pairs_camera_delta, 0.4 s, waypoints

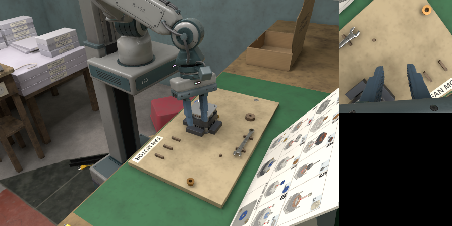R 75 16 717, 14 92 38, -92 26 -30, 33. Camera 545, -5 -83 -55

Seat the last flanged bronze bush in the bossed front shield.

position x=-24 y=+122 z=-73 rotation rx=+13.5 ry=+19.4 rz=+15.5
